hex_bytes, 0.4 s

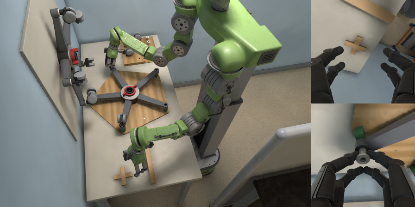R -308 1177 1131, -32 94 -10, 21 -3 -98, 10, tips 18 -13 146, 18 13 146, -18 7 144, -18 -6 144. L -98 1120 407, -17 98 -11, 55 0 -83, 78, tips 18 47 146, 18 -47 147, -18 -47 146, -18 47 147. Base. Camera 1259, 1 82 57, 100 -1 0

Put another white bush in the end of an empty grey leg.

8047FA7F4800800800DF180279381880087A8218008458128007BA81280080080080080080060B800800800800800800800800800800800800800800800
